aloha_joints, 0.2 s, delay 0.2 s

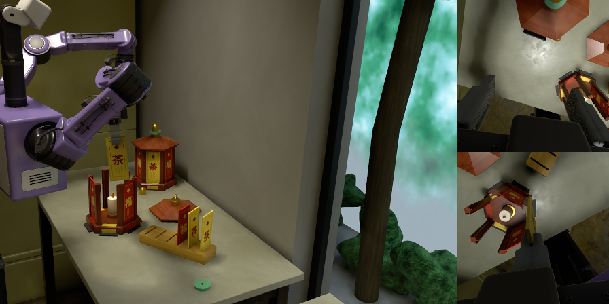R joints 148 36 65 127 -21 -95 133, 336 -96 358, 5 -6 -100, -49 -87 2, 2. L joints 140 26 40 65 -5 -113 57, 580 260 437, 0 0 -100, 0 -100 0, 94. Torso joints 803. Base. Camera -452 -1529 885, 64 70 -32, 75 -66 5
[2.444, 0.448, 0.697, 1.131, -0.081, -1.972, 0.994, 1.00, 2.576, 0.636, 1.126, 2.209, -0.370, -1.653, 2.323, 0.03, 0.803, 0.000, 0.000, 0.000]

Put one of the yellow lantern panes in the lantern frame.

[2.443, 0.446, 0.697, 1.129, -0.079, -1.973, 0.995, 1.00, 2.613, 0.489, 1.149, 2.218, -0.358, -1.521, 2.530, 0.01, 0.803, 0.000, 0.000, 0.000]
